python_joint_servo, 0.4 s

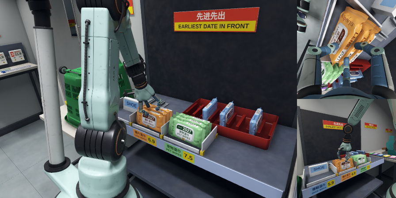R joints -28 -3 135 -33 25 53, 337 143 101, 32 1 -95, 95 2 32, 46, tips 0 -31 147, 27 16 146, -27 16 146. Torso joints 173. Base. Camera -287 -429 556, 66 62 -43, 65 -75 -8
arm.servo_j([-0.489, -0.052, 2.349, -0.569, 0.436, 0.933])
arm.gripper.move(0.046)
arm.move_thumb(0.000, -0.031, 0.147)
arm.move_index(0.027, 0.016, 0.146)
arm.move_middle(-0.027, 0.016, 0.146)
torso.move(0.173)
base.move(0.000, 0.000, 0.000)

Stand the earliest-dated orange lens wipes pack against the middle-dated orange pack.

arm.servo_j([-0.483, -0.044, 2.340, -0.613, 0.420, 0.968])
arm.move_thumb(0.000, -0.031, 0.146)
arm.move_index(0.027, 0.015, 0.146)
arm.move_middle(-0.027, 0.015, 0.146)
